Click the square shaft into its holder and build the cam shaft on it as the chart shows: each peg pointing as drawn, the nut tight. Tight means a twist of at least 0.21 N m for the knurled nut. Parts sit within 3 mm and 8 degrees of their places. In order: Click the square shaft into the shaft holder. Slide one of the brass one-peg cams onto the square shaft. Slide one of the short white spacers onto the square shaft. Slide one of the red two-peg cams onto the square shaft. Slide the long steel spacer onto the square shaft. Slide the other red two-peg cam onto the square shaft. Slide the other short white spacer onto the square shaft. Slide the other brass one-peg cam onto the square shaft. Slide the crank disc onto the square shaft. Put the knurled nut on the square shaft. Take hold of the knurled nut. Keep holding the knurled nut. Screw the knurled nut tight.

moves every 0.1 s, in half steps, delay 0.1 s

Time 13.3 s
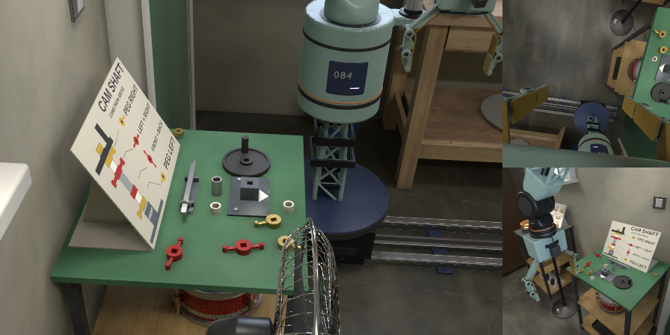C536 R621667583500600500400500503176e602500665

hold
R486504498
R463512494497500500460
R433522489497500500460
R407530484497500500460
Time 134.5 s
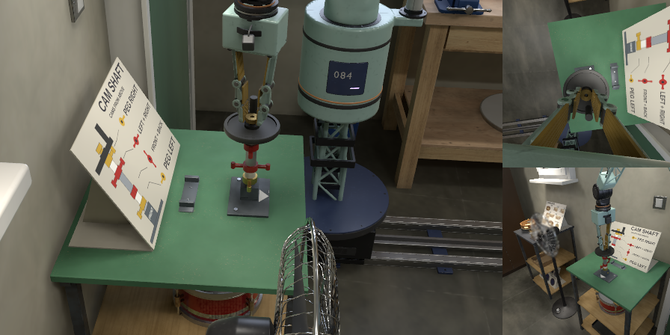C536 R507681554500600500412500547029e544521637

R499500501500580500500
R500500500500564500500
R500500500500532500500
hold
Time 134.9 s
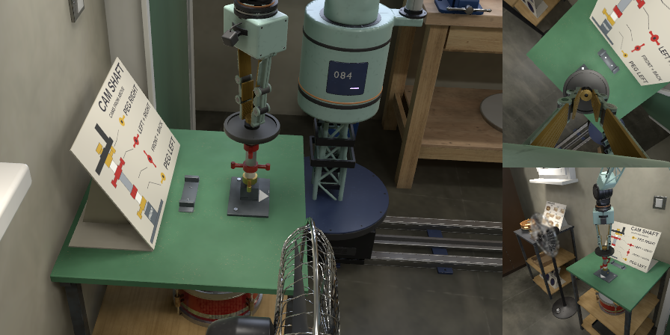C536 R507681554500600500441500581029e544521637

hold
R500500500500466500510
R500500500500432500506
R500500500500420500500
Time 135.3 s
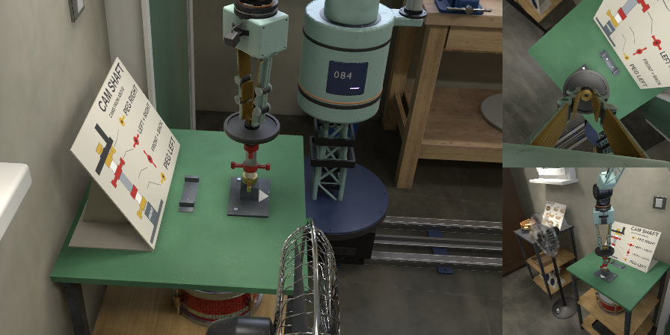C536 R507681554500600500423500564029e544521637

R500500500500420500500
R500500500500420500500
R500500500500420500500
R500500500500420500500
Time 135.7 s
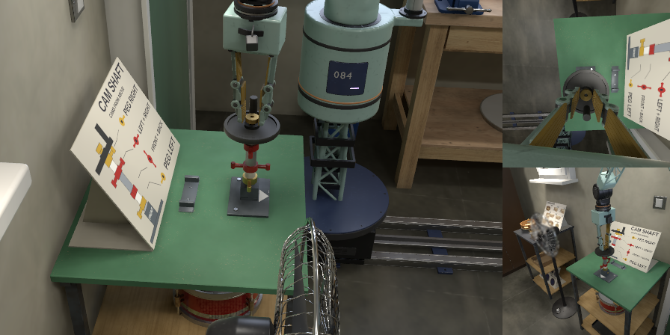C536 R507681554500600500400500508035e544521637

R500500500500420500500
R500500500500420500500
R500500500500420500500
R501500501500420500500
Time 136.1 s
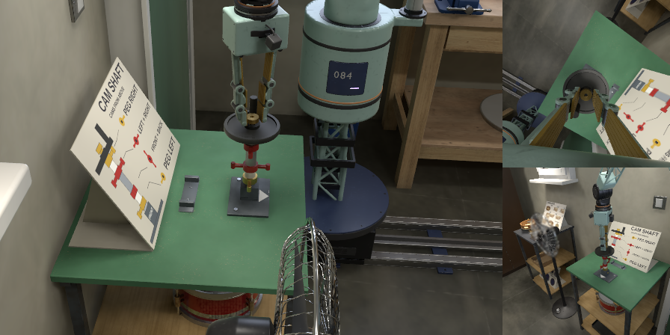C536 R507681554500600500414500449035e544521637

R501500501500450500490
R500500500500514500500
R499500499500564500500
R500500500500582500500
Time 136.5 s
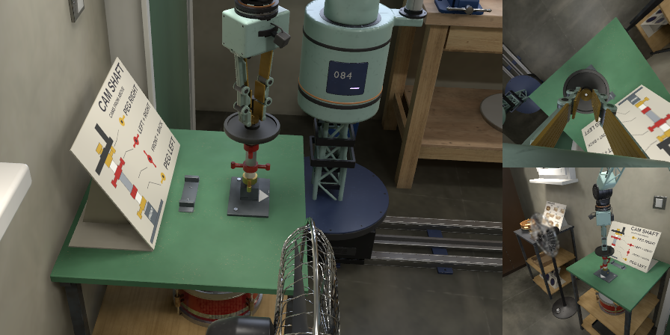C536 R507681554500600500414500449029e544521637

R500500500500582500500
R499500499500580500494
R499500499500580500500
R500500500500582500500
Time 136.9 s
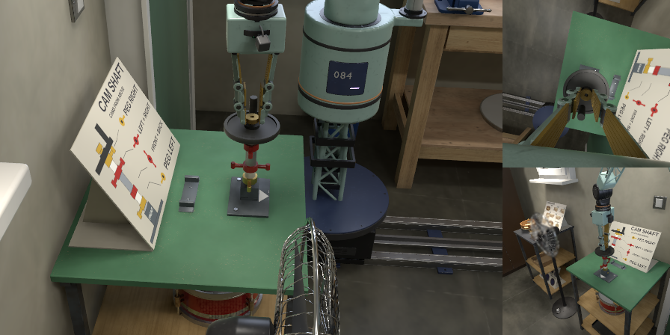C536 R507682554500600500400500509029e544521637

R500500500500582500500
R499500499500580500500
R499500499500580500500
R500500500499576501510
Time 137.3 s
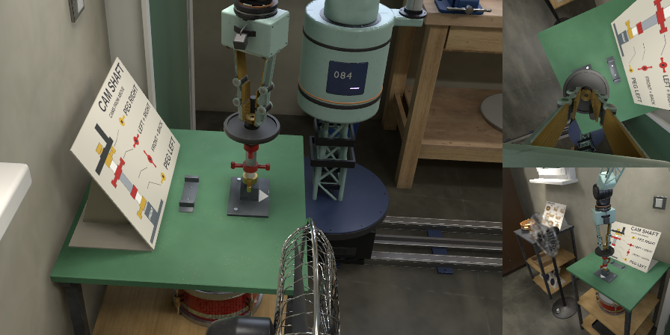C536 R507682554500600500429500570029e544521637

R500500500499524501506
R499500499500460500500
R499500499500426500500
R500500500500418500500
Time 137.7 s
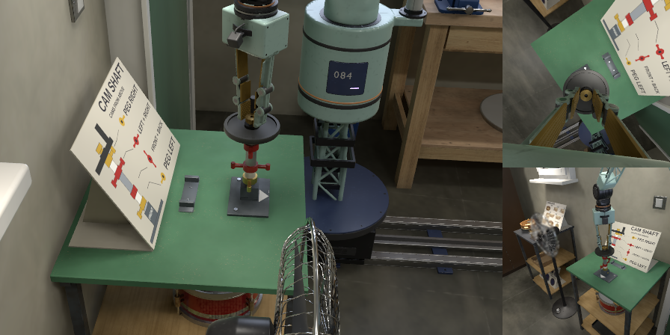C536 R507682554500600500412500547035e544521637

R501500501500418500500
R500500500500418500500
R500500500500420500500
R500500500500420500500
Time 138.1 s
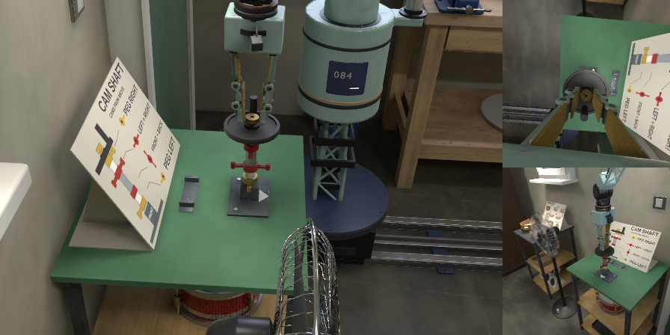C536 R507682554500600500401500487035e544521637

R501500501500420500500
R501500501500420500500
R500500500500420500500
R500500500500440500490
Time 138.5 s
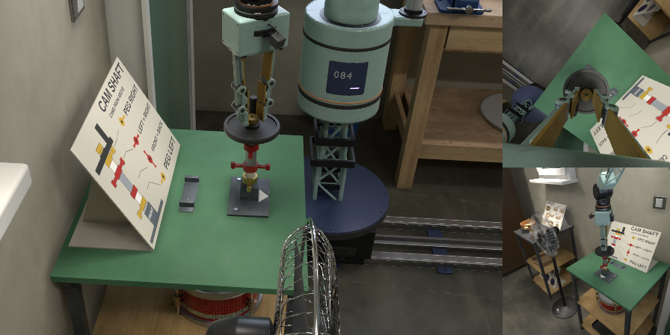C536 R507682554500600500421500438035e544521637

R500500500500502500500
R500500500500558500500
R500500500500580500500
R500500500500582500500
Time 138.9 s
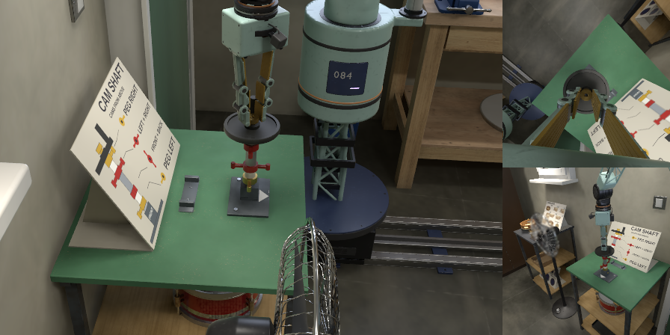C536 R507682554500600500408500460029e544521637

R499500499500582500494
R499500499500580500500
R500500500500580500500
R500500500500580500500
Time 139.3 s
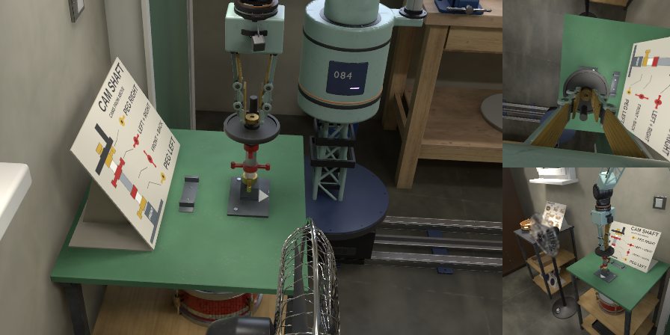C536 R507682554500600500402500521029e544521637

R499500499500580500500
R499500499500580500500
R499500499500580500510
R500500500500538500506
